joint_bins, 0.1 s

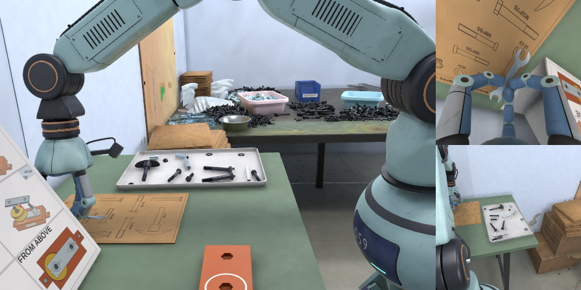R joints 8 43 71 11 57 -93, 591 -59 36, 2 13 -99, 19 97 13, 9, tips 0 -15 133, 9 6 131, -9 6 131. Torso joints 206. Base. Camera 416 561 351, -14 -94 -30, -99 16 -3

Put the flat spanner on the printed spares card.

128 130 128 128 126 128 9 128 128 128 128 128 128 128 128 128 128 128 128 128
